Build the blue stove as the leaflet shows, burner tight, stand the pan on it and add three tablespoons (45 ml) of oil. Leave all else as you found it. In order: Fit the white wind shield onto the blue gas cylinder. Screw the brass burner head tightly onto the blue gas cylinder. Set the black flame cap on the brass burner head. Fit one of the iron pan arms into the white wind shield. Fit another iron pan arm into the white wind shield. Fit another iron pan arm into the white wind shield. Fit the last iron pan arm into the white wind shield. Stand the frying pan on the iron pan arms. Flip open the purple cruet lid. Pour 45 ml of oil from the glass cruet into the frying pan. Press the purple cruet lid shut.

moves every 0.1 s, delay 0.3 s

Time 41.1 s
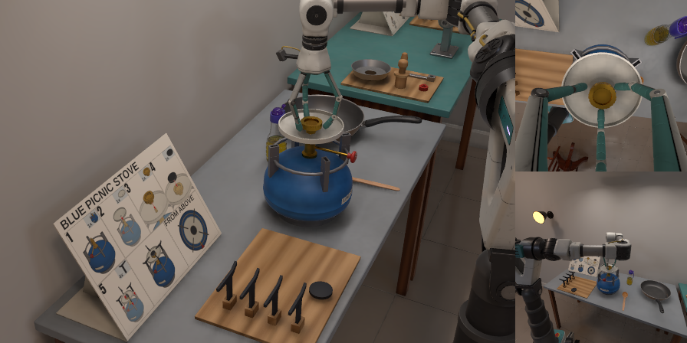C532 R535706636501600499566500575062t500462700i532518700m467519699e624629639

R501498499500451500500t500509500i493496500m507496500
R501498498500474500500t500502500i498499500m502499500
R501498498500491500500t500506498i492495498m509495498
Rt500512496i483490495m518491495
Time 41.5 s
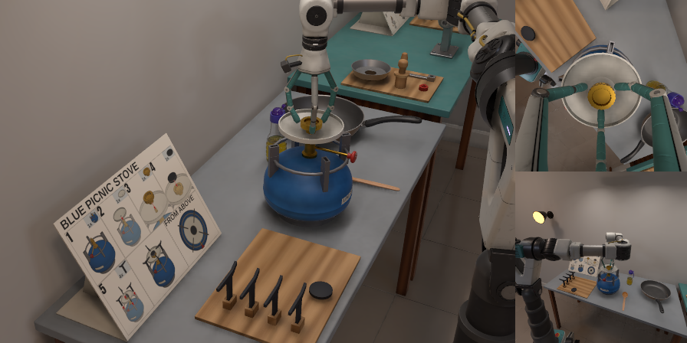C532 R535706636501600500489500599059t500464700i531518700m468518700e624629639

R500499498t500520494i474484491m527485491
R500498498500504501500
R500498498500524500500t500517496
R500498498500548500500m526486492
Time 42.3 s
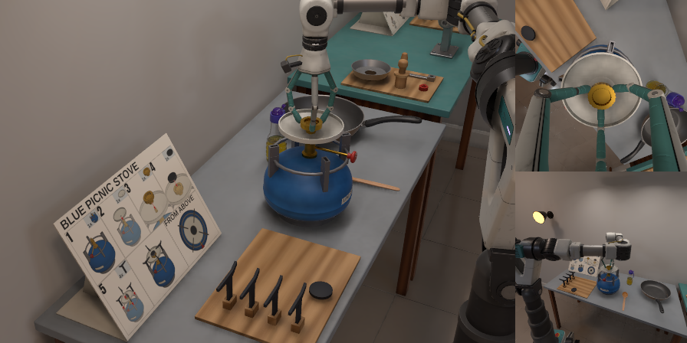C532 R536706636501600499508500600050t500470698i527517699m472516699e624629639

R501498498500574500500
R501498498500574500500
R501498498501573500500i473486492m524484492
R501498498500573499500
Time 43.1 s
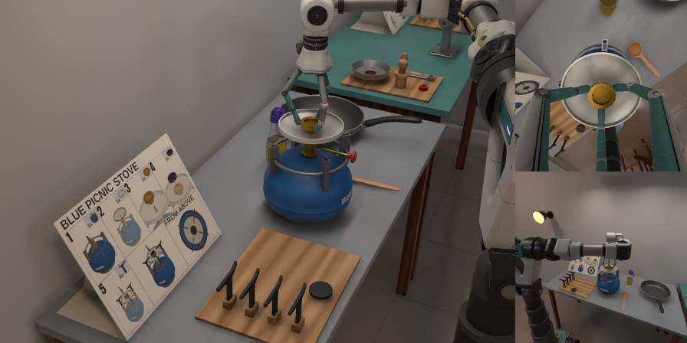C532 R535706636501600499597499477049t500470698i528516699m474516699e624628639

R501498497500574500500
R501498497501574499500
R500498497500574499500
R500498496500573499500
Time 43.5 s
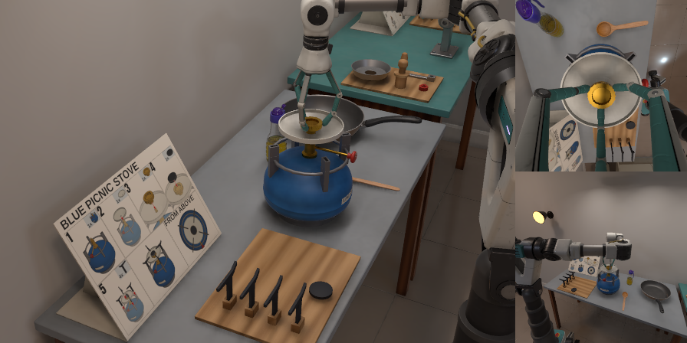C532 R536706637500600499545499411049t500469698i528515699m473515699e624628639

R500498497500573500500
R500498497500573500500
R500498497500574500500i474488492m524488493
R500498497500570500500
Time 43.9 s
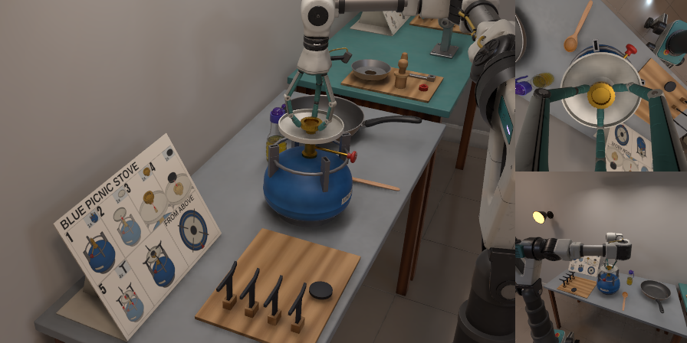C532 R536706636500600499460500408049t500469698i527515699m473514699e624628639

R500498497500550500500
R499498497500526500500
hold
Ri476486492m526488492
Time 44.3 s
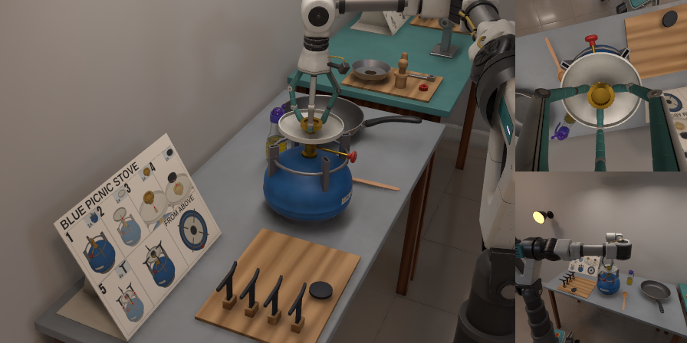C532 R536706636500600500405500469049t500469698i526516699m472514699e625628639

hold
R501498498500500500500
hold
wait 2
R501498499500500500500
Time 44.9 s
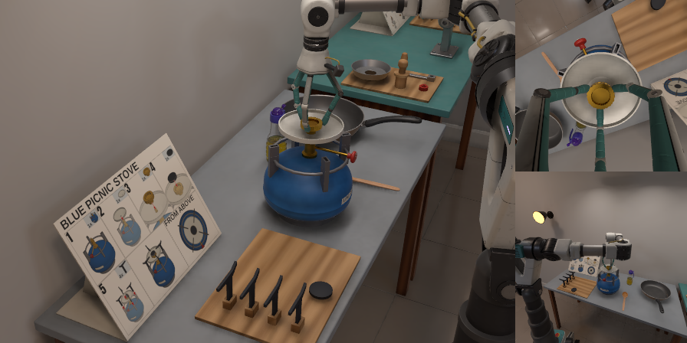C532 R536706636500600500401501483049t500469698i527516699m472514699e624628639

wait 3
Ri477486493m524489493
Rt500508498i489493497m512495497
Rt500499500i499500500m500500501
Ri501501500m499500500
Rt500499500i501501500m499501500
Rt500498500i501501500m499501500
Rt500497500i502501500m498501500
hold
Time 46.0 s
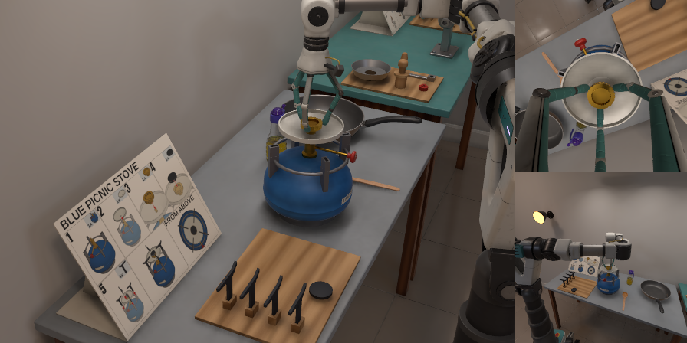C532 R536706636501600500401501483054t500467698i529517699m470515699e624628639

Ri502501500m498502500
Rt500499501i502501500
Rt500498501i502501500m499502500
R500499498500484500500
R499499497500461500500
R499498497499440500500m500501500
R500498498499430500500
R501498498500427500500
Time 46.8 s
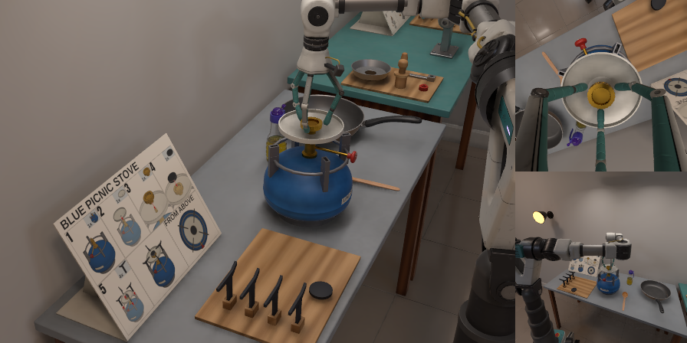C532 R536706636501600500402501480062t500463699i532519699m467518699e624628639

R501499499500426500500
R501499499500426500500
R501499499500427500500
R501498498500427500500
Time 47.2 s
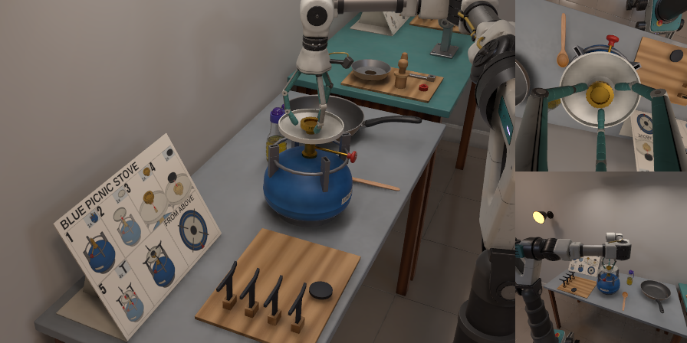C532 R535706636501600499443500418062t500462699i532519699m468519699e624628639

R501498498500427500500
R500498498500426500500
R500499499500426500500
R501498499500426500500
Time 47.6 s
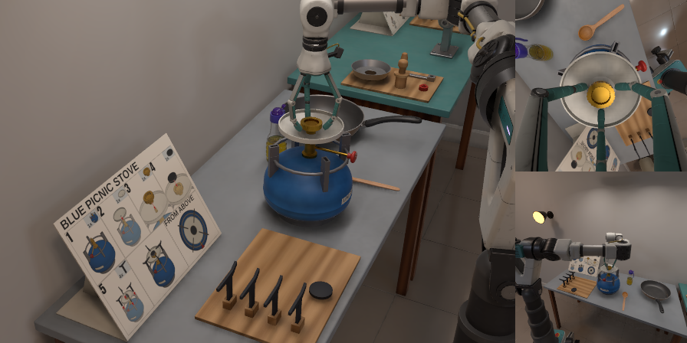C532 R535706636501600500525500403062t500462699i532519699m468519699e624628639

R501498498500426500500
R501498498500427500500
R501499498500427500500
R501499499500427500500
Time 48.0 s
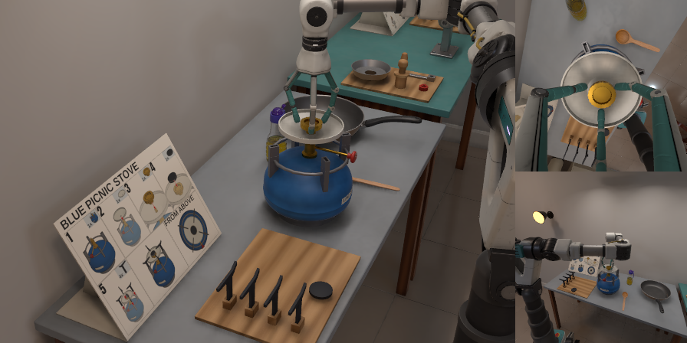C532 R535706636501600500591499458062t500462699i532519699m468519699e624629639

R501499499500426500500
R501498499500426500500
R500498498500426500500
R500498498500426500500
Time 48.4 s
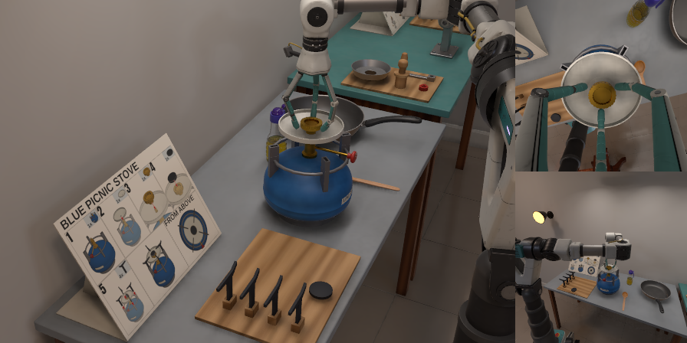C532 R535706636501600501591499542062t500462699i532519699m468519699e624628639

R500498498499427500500
R501499499500442500500t500506500i495497500m505497500
R501499499500465500500t500511500i491494500m510494500
Rt500504499i495497499m505497499
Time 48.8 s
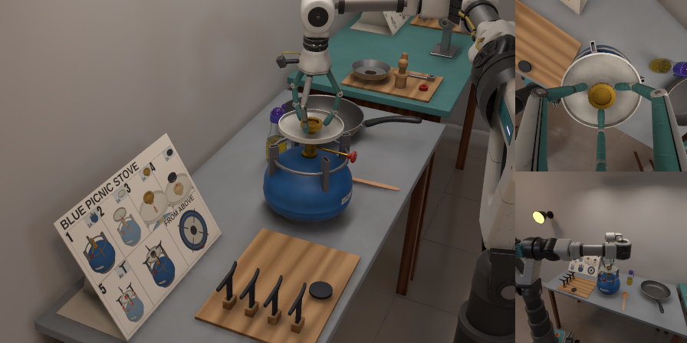C532 R535706636500600501526499596062t500462699i532519699m468519699e624628639

Rt500507498i489494497m513494497
Rt500514496i480488494m523488493
Rt500518495i476486492m526486491
R500498498500515500500m526487492
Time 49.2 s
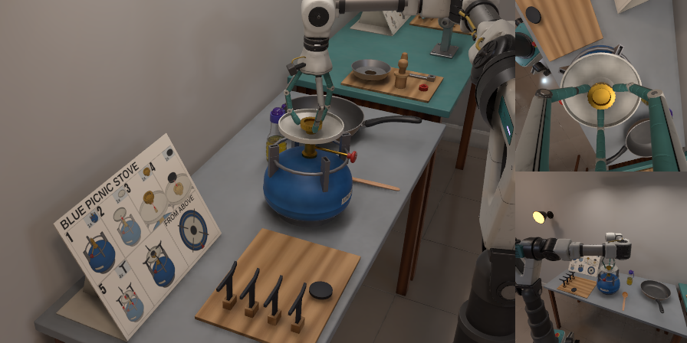C532 R536706636500600501475499597052t500469700i528516700m470516700e625627639

R500498498500538500500t500516496
R500498498500559500500
R500498498500570500500m525486492
R501498498500573500500
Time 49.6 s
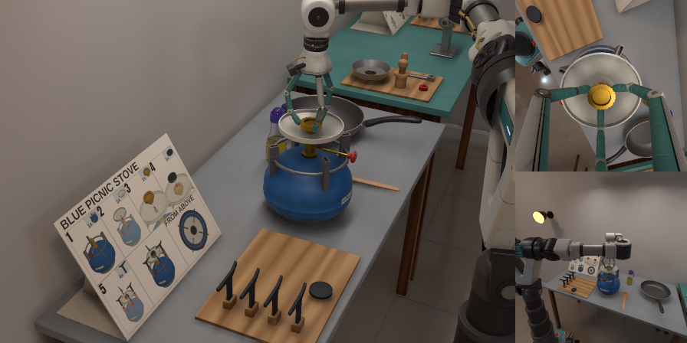C532 R536706636500600501478499597049t500470698i527515699m472516699e624628639

R501498498500574500500
R501498498501574500500
R501498498501574500500i474488492m524485492
R501498497501573500500
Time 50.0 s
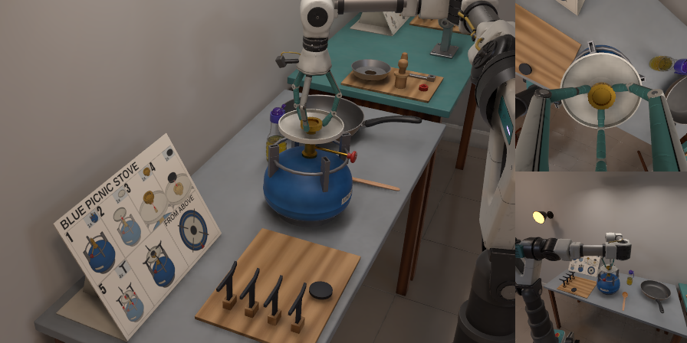C532 R535706636501600500550499587049t500470698i527515699m472516699e624628639

R501498497500573501500
R501498497500574501500
R501498497500574501500i474490492m523485493
R501498497500574500500
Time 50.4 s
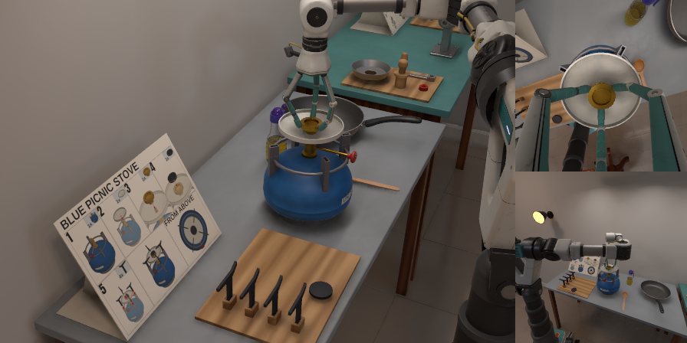C532 R535706636501600501598499518049t500470698i528515699m473516699e624629639

R500498497500573500500
R500498496500573500500
R500498496500574500500
R500498496500574500500
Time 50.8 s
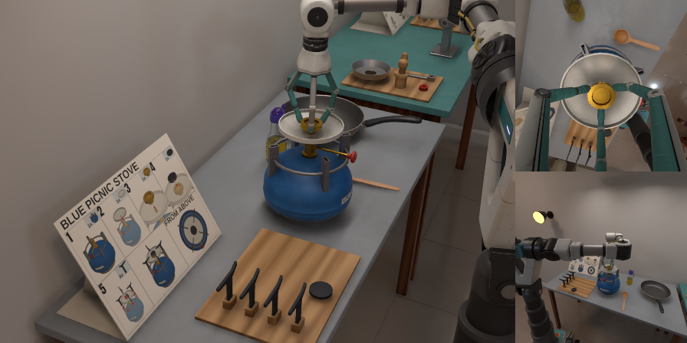C532 R536706637501600500577500436049t500470698i528515699m473515699e624628639

R500498497500574500500
R500498497500573500500
R500498497500573500500i474491493m523488493
R499498497500574501500
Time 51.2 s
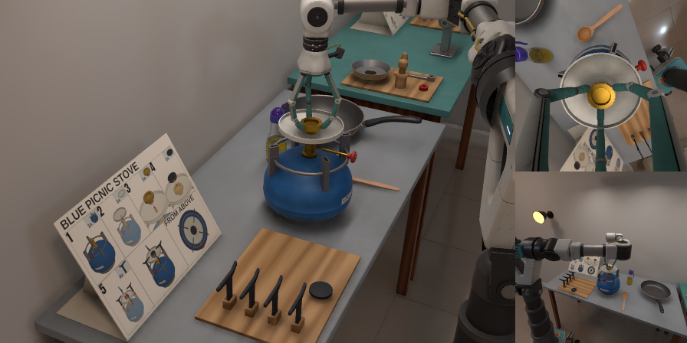C532 R536706637501600500501500400049t500469698i528514698m473514699e624628639

R499498497501574501500
R499497497501559500500
R499497498500535500500
R499498498i476490493m525489493
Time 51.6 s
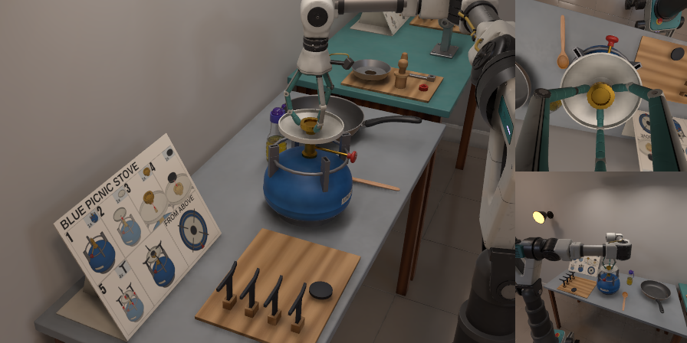C532 R536707636501600500424500435049t500469698i527515698m472514699e624628639

hold
hold
Ri478490494m525490493
Rt500508498i489495497m512495497
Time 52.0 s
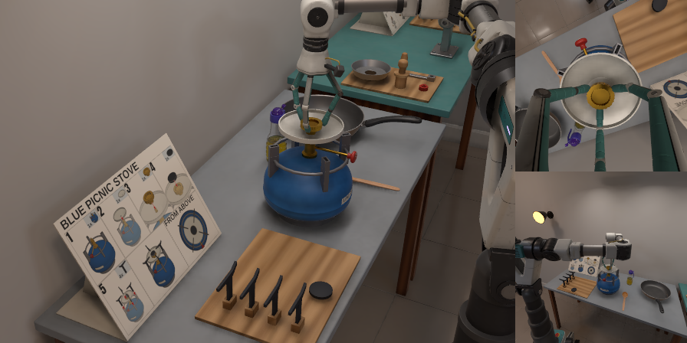C532 R536707636501600500402501482049t500469698i526515698m471514699e624628639

Rt500499500i500501500m500500501
Ri501501500m499500500
Rt500499500i501501500m499501500
Rt500499500i502501500m499502500
Rt500498500i502502500m498502500
hold
R501498499i501501500
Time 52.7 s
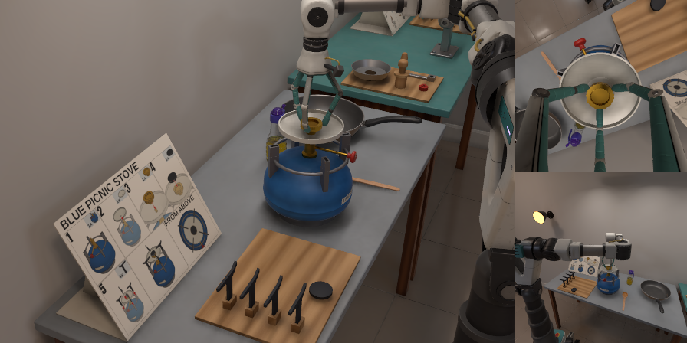C532 R535706636500600500402500482054t500466699i528516699m469515699e624628639

R501498499500485500500i501501500
R501498499500462500500i503501500m500501500
R501499499500441500500t500499501i503501501m500502500
R501499499500430500500
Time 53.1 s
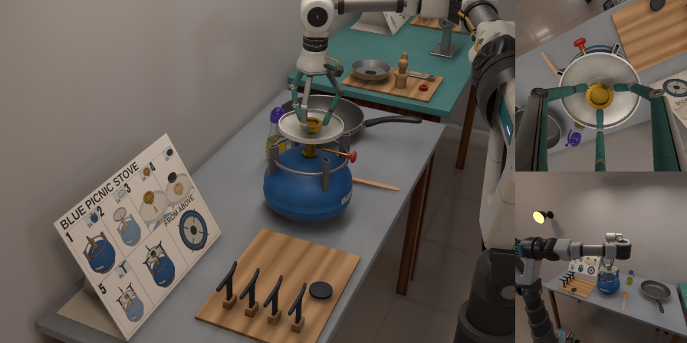C532 R535706636500600500402500481058t500464699i529517699m467516699e624628639

R501499499500427501500
R501498498500426501500t500499500m500501500
R501498498500427500500
R501498498500427500500
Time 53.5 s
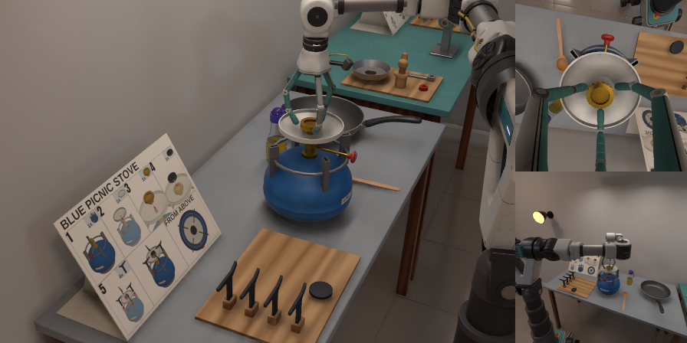C532 R535706636501600500434500425062t500463699i533519699m467518699e624628639

R500499499500427500500
R500499499500426500500
R501499499500426500500
R501499498500426500500
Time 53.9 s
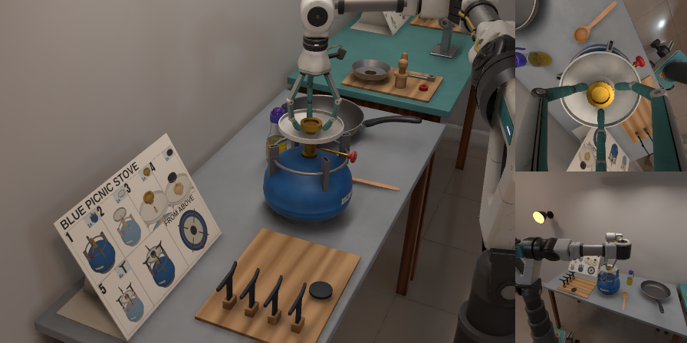C532 R535706636501600499515499401063t500462699i533519699m467519699e624628639

R501498498500427500500
R501498498500427501500
R501498499499427501500
R501498499499426500500
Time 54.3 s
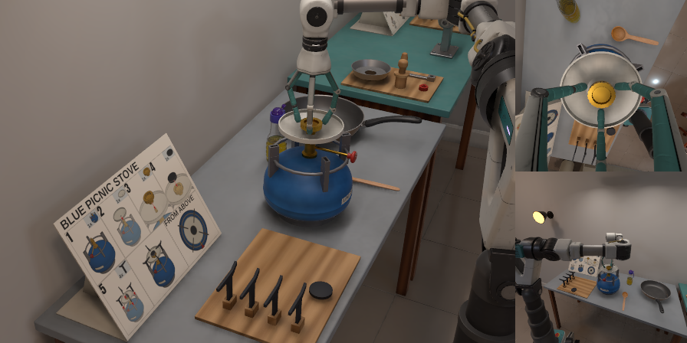C532 R535706636501600500586499448063t500462699i533519699m467519699e624628639

R500499499500426500500
R500499498500426500500
R500498498500427501500
R501498498500427500500
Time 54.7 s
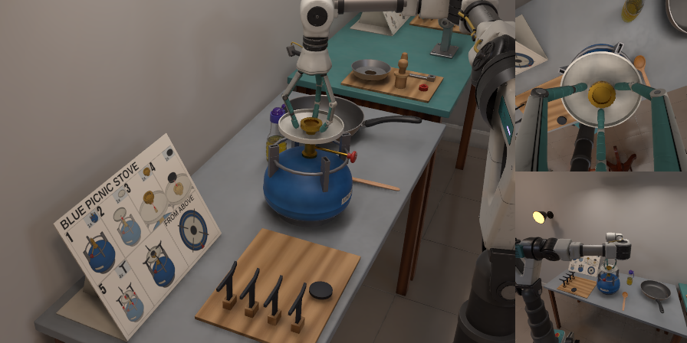C532 R536706636501600499595499532063t500462699i533519699m467519699e624628639

R501498499500427500500
R501499499500426500500
R500499499499441500500t500506500i495497500m505497500
R501498498499465500500t500512500i490495500m510495500
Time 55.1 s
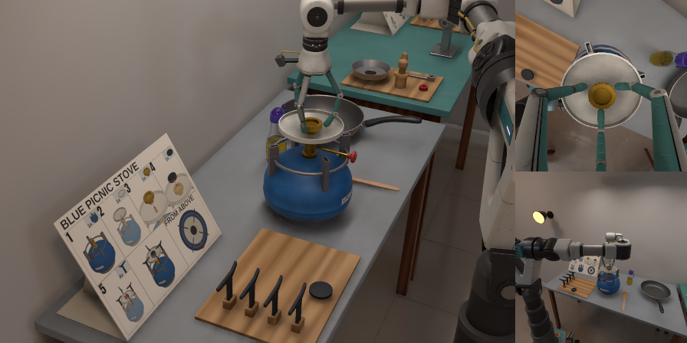C532 R535706636501600500537499593063t500462699i533519699m467519699e624628639

R501498498500486500500t500505499i494497499m506497499
Rt500510497i485491496m517491496
Rt500520494i472483490m530484490
Rt500525492i467481487m536481487
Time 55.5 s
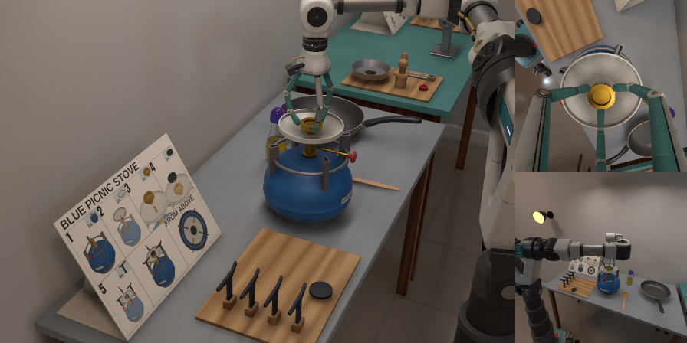C532 R536706636501600500476500597052t500469700i528516700m470516700e624628639

R500498498500514500500
R500498499500536500500t500523493
R500498499500556500500i467482487
R500498499500566500500t500522494
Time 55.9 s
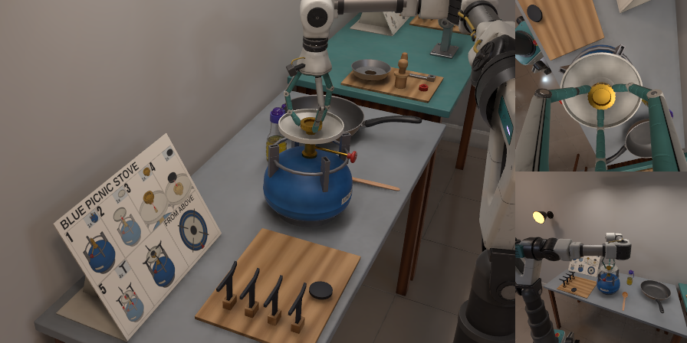C532 R536706636501600500475500597049t500471698i527515699m471515699e624628639

R501498499500569500500
R501498498500569500500
R501498498501569500500
R501498498501569500500i465483487
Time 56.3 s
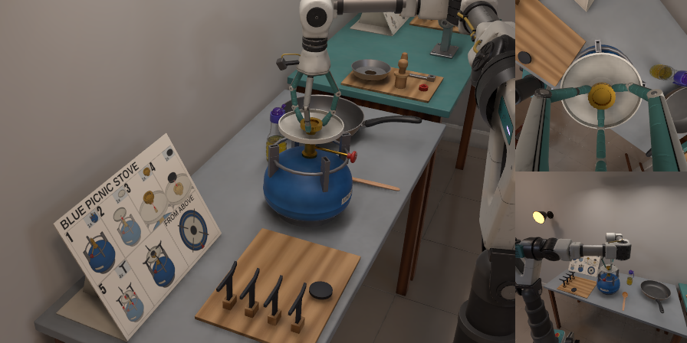C532 R535706636501600500536500593049t500471698i527515699m472516699e624629639

R501498498501569500500
R501498498500569500500
R501498497500569500500
R501498497500569500500i465485488m532480488
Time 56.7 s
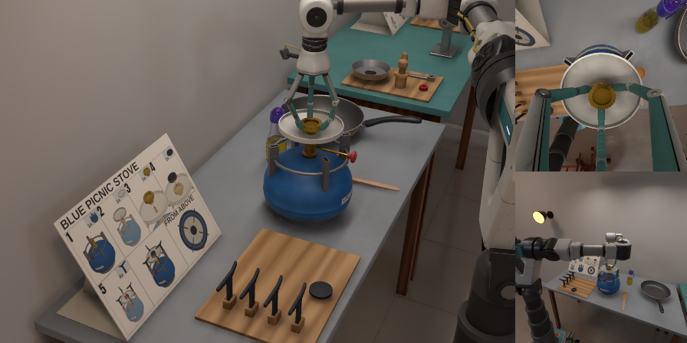C532 R535707636501600500593499537048t500471698i528515699m473516699e624628639

R501498497500569500500
R501498496500569500500i464485487
R501498496500569500500
R501498496500569500500
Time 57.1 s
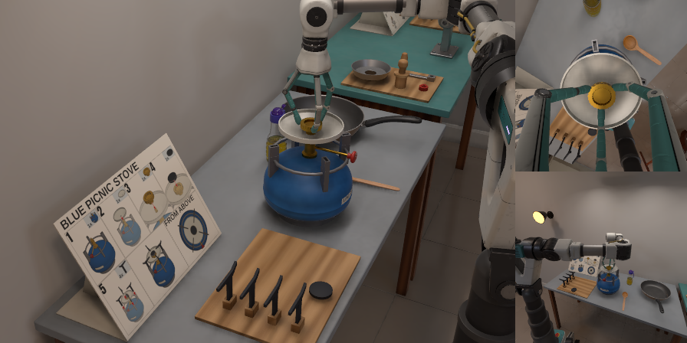C532 R535707637501600500591499458048t500471698i528515699m473516699e624628639

R500498496500569500500
R500498496500569500500
R499498496500569500500
R499498496500569500500
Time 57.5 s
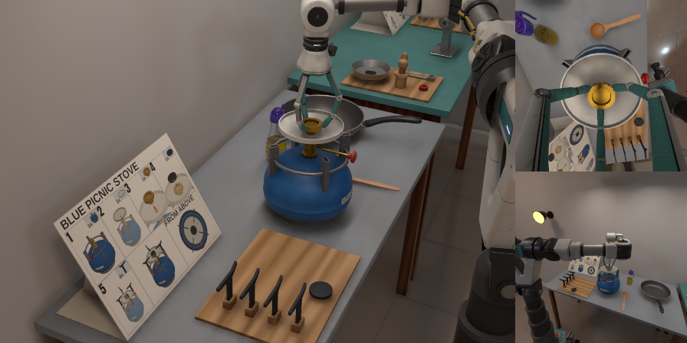C532 R536707637500600499531499405049t500470698i527515699m472515699e624627639

R499498496500555500500
R499498496500533500500i463488487
Ri461491487m529478488
hold
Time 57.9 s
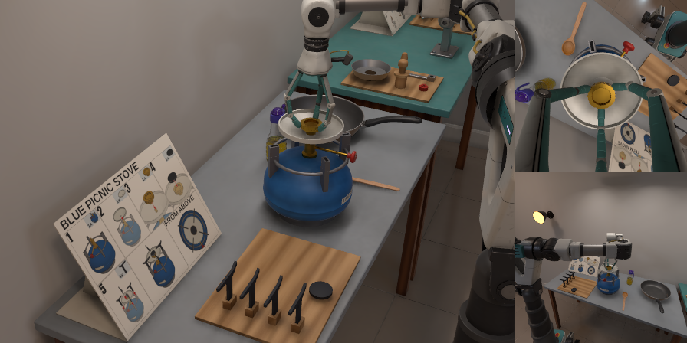C532 R536707637500600500453500412049t500470698i529512699m474517699e624627639

hold
R499498497500501500500m532482488
R499498497500508500500
R499498497500516500500
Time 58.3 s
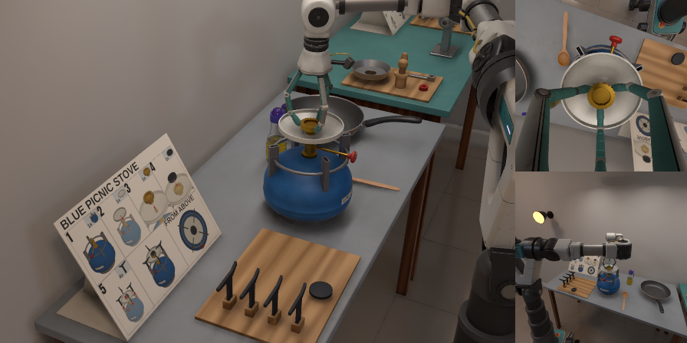C532 R536707637500600500437500423049t500470698i527514699m472514699e624627639

R499498497500522500500
R499498497500524500500
R499498497500524500500
R499498496500525500500
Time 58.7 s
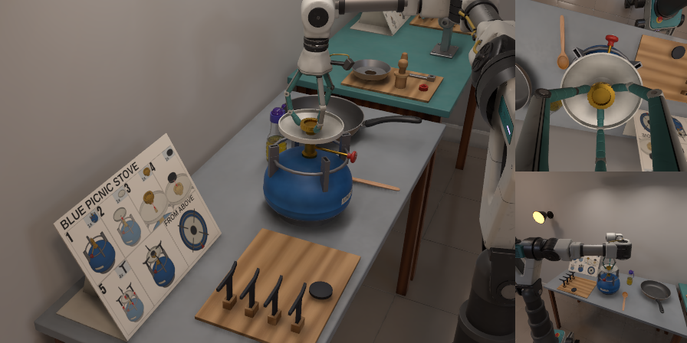C532 R536707637501600500428500430049t500470698i527514699m472515699e624627639

R499498496500525500500
R499498496500525501500i461490487m530478488
R499497496500520501500
R499497496500515501500i460494487m528475488
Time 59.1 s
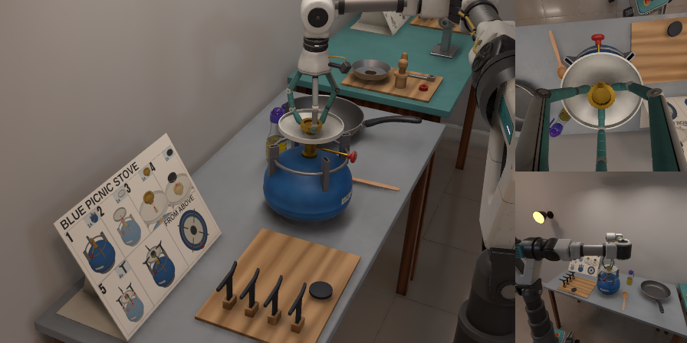C532 R536707637501600500412501453049t500470698i528513699m474517699e624627639

R500498498500494500500
Rt501523494i459497487m527472487
hold
hold
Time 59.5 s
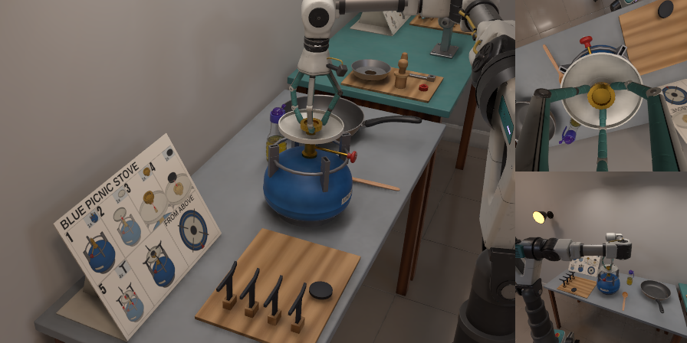C532 R536707636500600500404500472049t500470698i528510698m474519699e624627639

Rt501523494i463495488m532473487
R500499499
hold
hold
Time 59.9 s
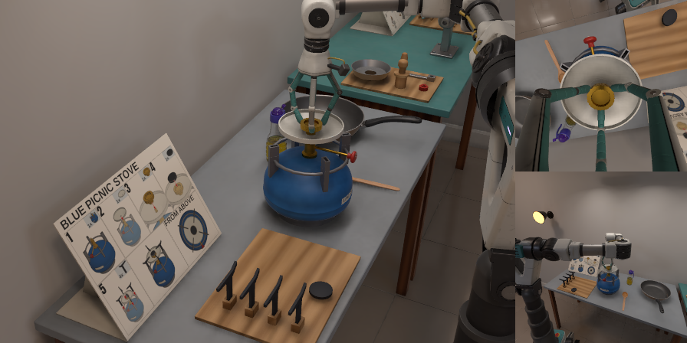C532 R536707636501600500407501463049t500470698i525513698m471517699e624627639

Rt501522494i463496488m531472487
R501499499
hold
hold
Ri463497488m531471487
